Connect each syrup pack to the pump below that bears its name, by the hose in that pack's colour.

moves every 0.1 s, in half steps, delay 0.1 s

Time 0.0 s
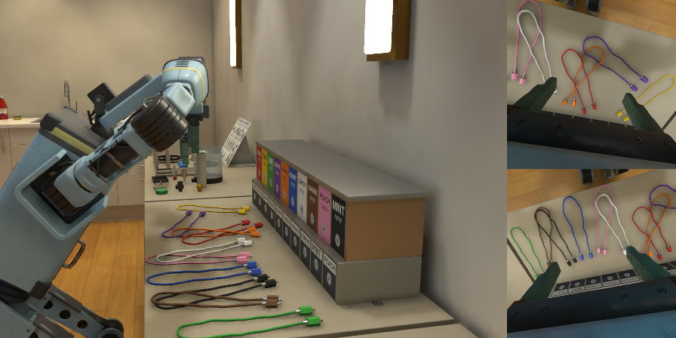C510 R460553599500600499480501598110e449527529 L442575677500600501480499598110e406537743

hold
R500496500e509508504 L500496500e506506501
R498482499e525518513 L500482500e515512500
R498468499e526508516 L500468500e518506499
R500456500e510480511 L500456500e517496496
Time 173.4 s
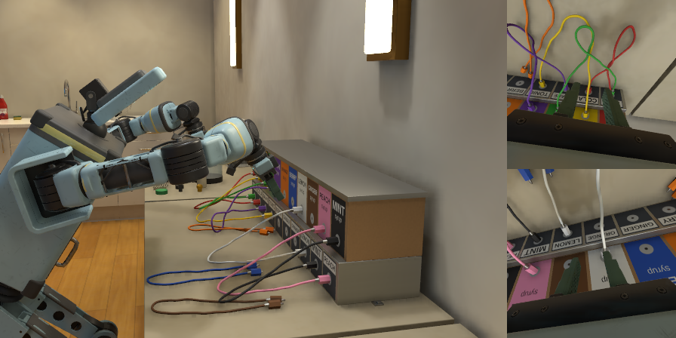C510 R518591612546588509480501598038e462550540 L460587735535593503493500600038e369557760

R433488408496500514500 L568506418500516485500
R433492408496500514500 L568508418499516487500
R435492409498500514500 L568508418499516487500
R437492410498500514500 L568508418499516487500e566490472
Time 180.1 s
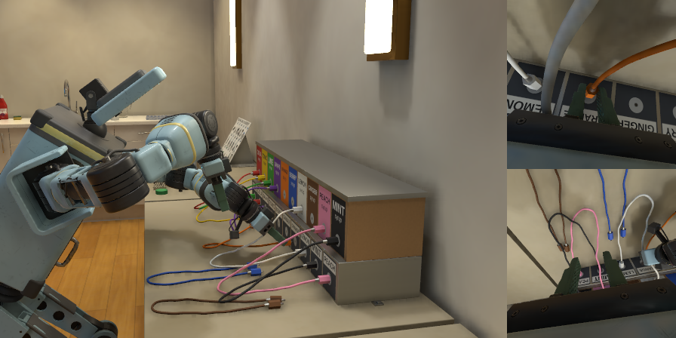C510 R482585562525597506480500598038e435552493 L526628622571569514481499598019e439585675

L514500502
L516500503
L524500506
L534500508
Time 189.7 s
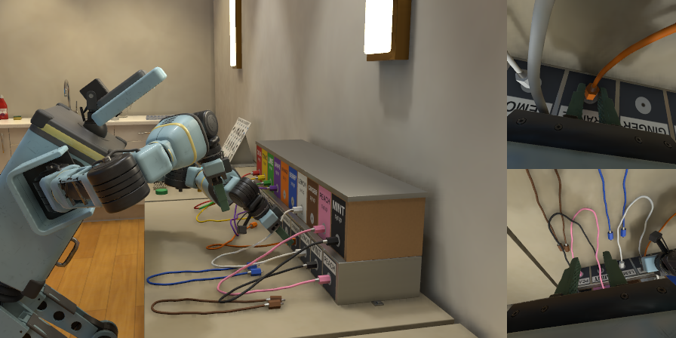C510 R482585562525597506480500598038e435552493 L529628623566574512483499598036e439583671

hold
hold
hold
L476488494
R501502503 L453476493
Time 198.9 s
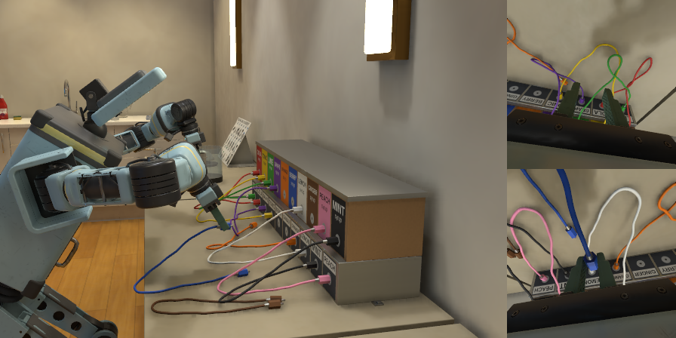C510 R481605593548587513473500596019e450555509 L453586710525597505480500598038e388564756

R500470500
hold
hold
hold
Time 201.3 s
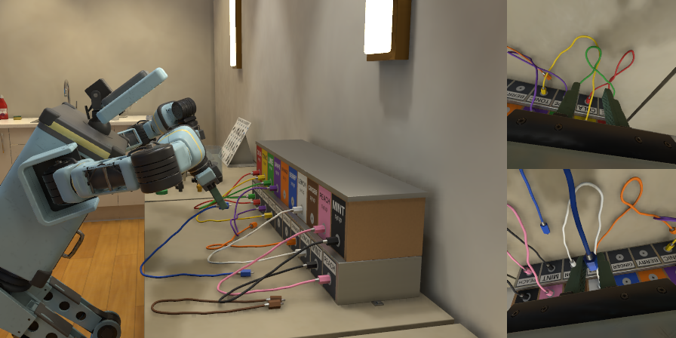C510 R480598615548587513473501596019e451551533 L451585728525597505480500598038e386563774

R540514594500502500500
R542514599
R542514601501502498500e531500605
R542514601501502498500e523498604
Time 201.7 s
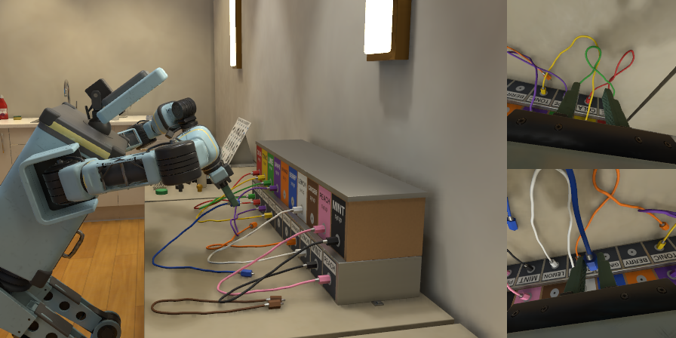C510 R489601635548587512474501597019e459552554 L451585728525597505480500598038e386563774

R542516601501502498500
R540520600501502498500
R539528595501502498500
R536546583501502498500
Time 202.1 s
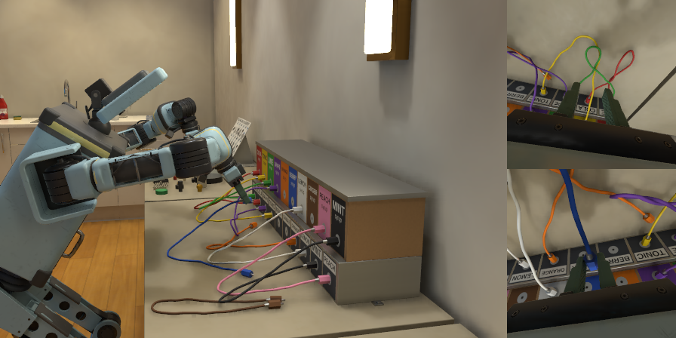C510 R498605657548587511476501597019e462555577 L451585728525597505480500598038e386563774

R532568566501502498500
R540584543
R551586524501502498500
R553572514
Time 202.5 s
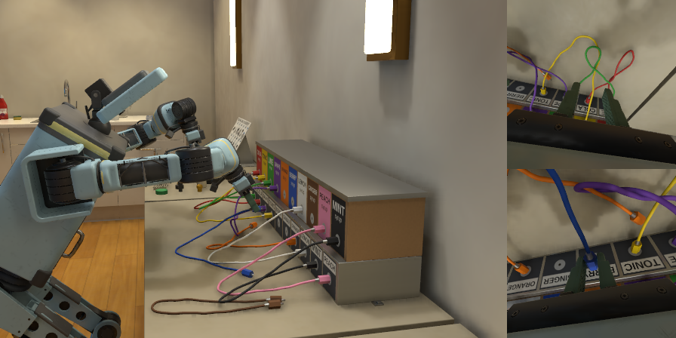C510 R506621669549587510478501597019e461565591 L451585728525597505480500598038e386563774

R548550510
R529524504
R511506500
hold
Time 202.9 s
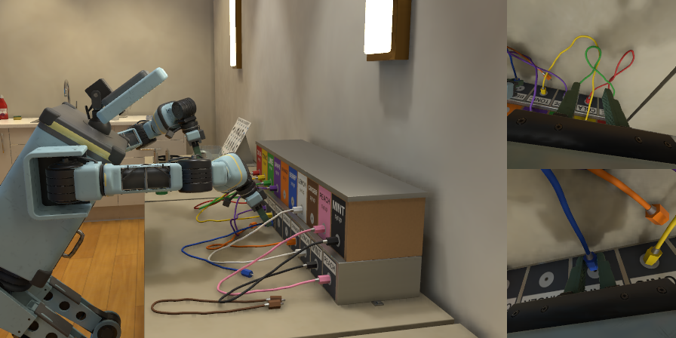C510 R514630671549586510478501598019e460570595 L451585728525597505480500598038e386563774

hold
R506500501
R514500502
R515500504502502501500
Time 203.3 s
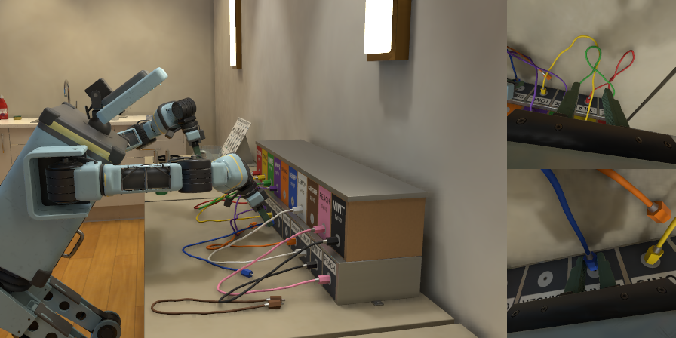C510 R516630672549586510478501598019e460570595 L451585728525597505480500598038e386563774

R514500502
R516500503500500500500
R520500504
R528500506
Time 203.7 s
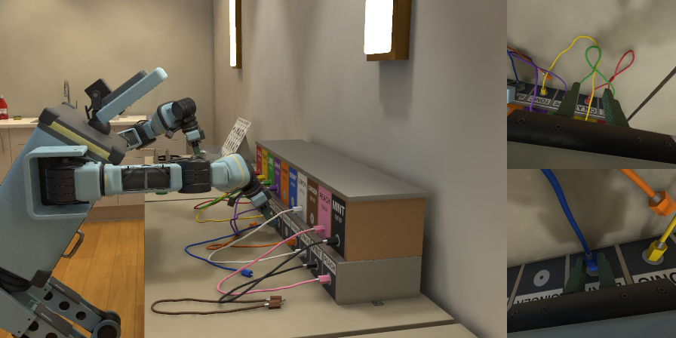C510 R518630672548587510479501598019e459571598 L450585728525597505480500598038e386563774

R534500506
R534500506
hold
hold
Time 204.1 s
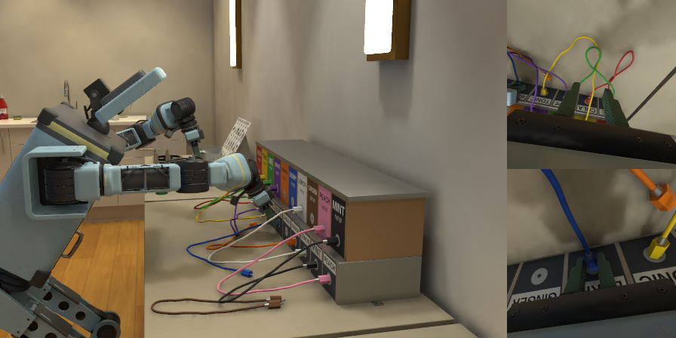C510 R520630672547588509479501598019e458571600 L450585727526597505480500598038e386563774

R529500504
R533500505
hold
R531500505
R514500502
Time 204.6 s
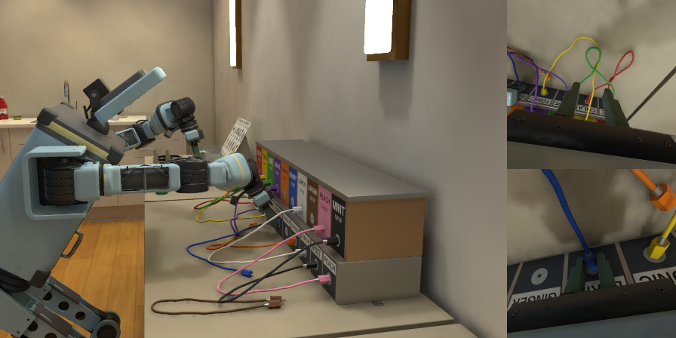C510 R520630672547588509479501598019e458571601 L450585727526596505480500598038e386563774

R497500497
R493500497
hold
hold
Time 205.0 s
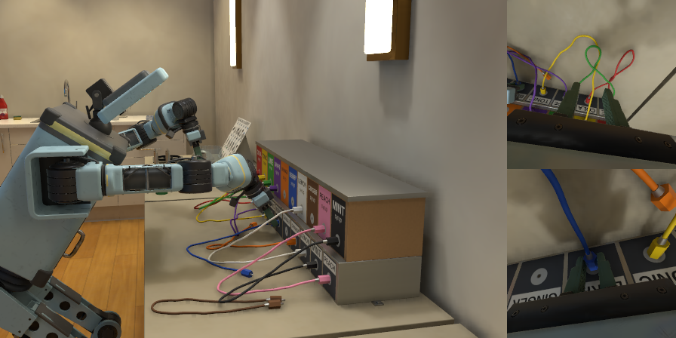C510 R520630672549586510478501598019e460571597 L451586728525597505480500598038e386563774

hold
R494500499499500502519
hold
hold
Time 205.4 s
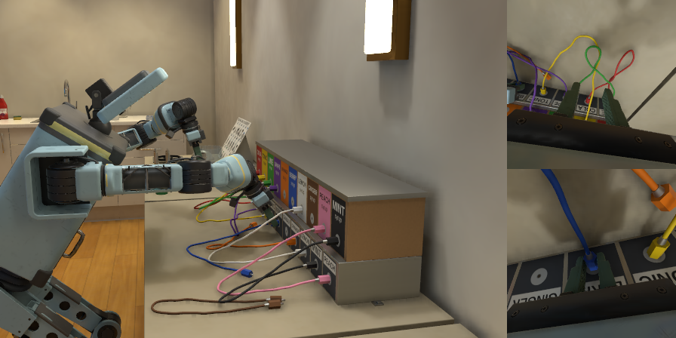C510 R519630672549586510478501598026e459571598 L451585728525597505480500598038e386563774

R499498497
hold
hold
hold
R486478498
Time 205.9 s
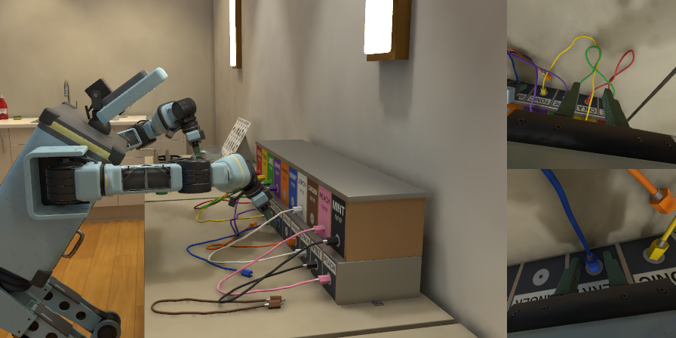C510 R519630672549587510478501598038e460571597 L451585728525597505480500598038e386563774

R469456491
R450440479
R437440464500502500500 L500500500500500500468
R427448451498510504500
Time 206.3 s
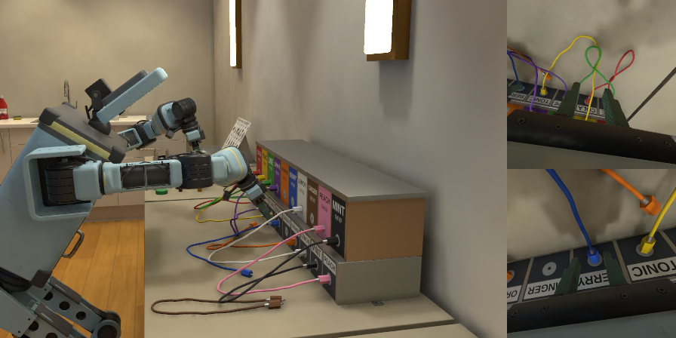C510 R510620669549586510479501598038e462563588 L451585728525597505480500598038e386563774

R422460443499518508500 L503500497
R421470436500526511500 L519504482501492498500
R423476430499532513500 L539508465502484496500
R423478430498534514500 L560512447502478494500
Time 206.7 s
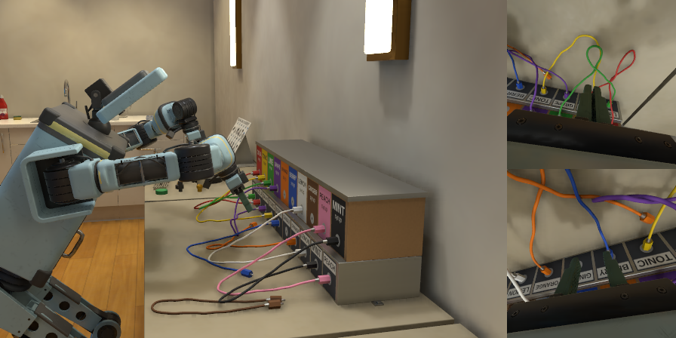C510 R494611656546589503494500600038e462556576 L453586725526596506476500597003e391563772

R423480430498534514500 L572514435503474493500e581484452
R425482426501536513500 L576514430503474493500e580474445
R429482422503536514500e493482445 L576512430504474491500e580478436
R441486414503536514500 L574514429504472491500
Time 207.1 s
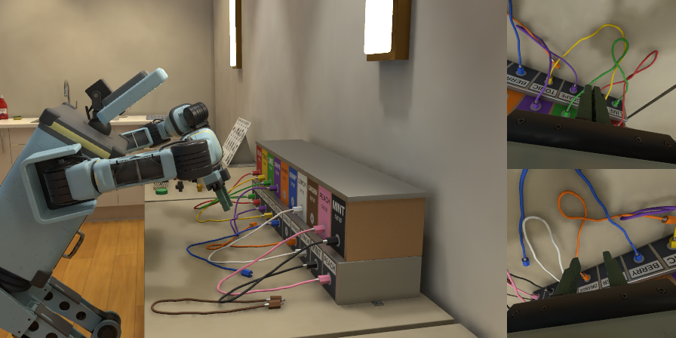C510 R477607640537593493519500598038e461553566 L469589711529595514458499591003e409559759

R453492406503536514500 L574514429503472493500
R467498399503536512500 L576516430503472493500e567478420
R482502396505536513500 L574520434505472493500
R490506396505534513500 L568528438506472492500e555492413
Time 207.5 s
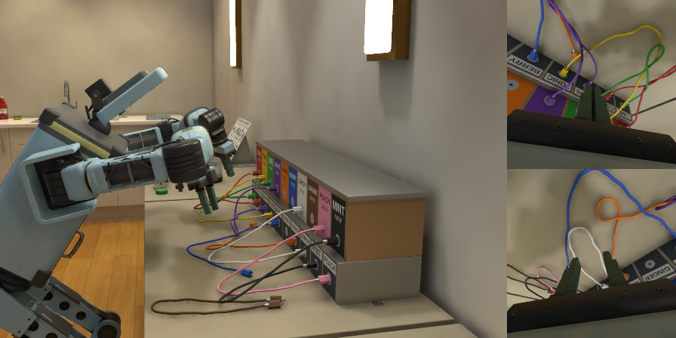C510 R468605620526596488544500590038e457553547 L485592696530592523439500579003e424556741

R495510395506534511500 L559548445505474493500e546508418
R497508396507534509500 L538570468505474493500
R499506397507534509500 L514592487507472494500
R499508397509534510500 L503604499507472494500
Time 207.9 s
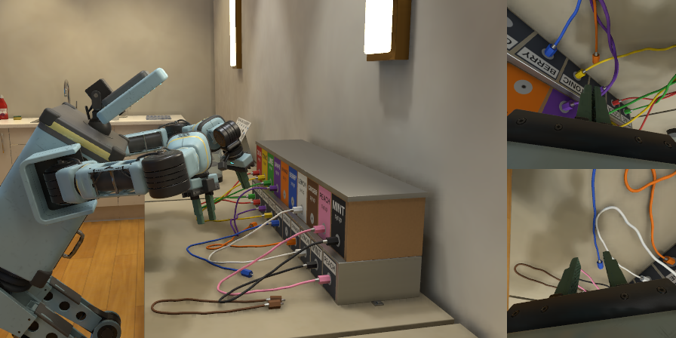C510 R467606599516598487564499577038e450557530 L496602687529590532426500567003e431559729

R499508397509534510500e427514412 L500602500507474494527
R499508397508530508500 L500586500506478496500
R499506402507524505500 L498566499503482497500e506530481
R497506416503516503500 L499536502503490499500
